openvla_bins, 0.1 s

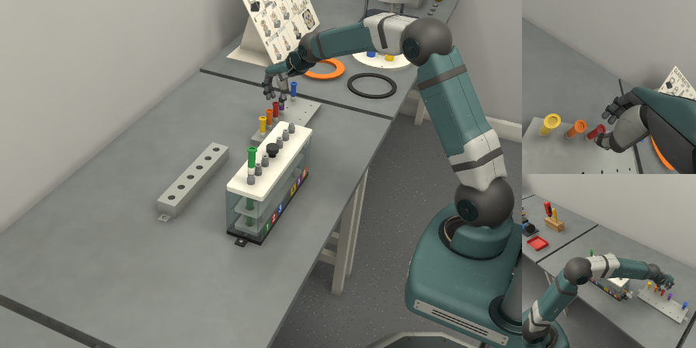R 42 -215 1640, -5 76 64, -60 -54 60, 28, tips 15 25 124, 24 68 125, 6 69 125. Base. Camera 938, 2 -79 -62

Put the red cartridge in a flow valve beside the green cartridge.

128 133 132 128 128 128 74 128 128 128 128 128 128 128 128 128 128 128 128
